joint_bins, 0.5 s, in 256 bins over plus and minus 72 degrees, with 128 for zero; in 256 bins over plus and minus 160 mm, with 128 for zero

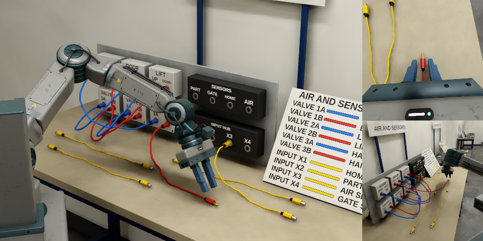R joints 27 64 -76 110 57 41 24, 72 -530 57, -42 -28 -87, -55 83 0, 25. Torso joints 475. Base. Camera -1398 -140 847, 91 -19 -36, -21 -98 -1

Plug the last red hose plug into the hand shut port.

128 133 130 128 132 127 131 57 128 128 128 128
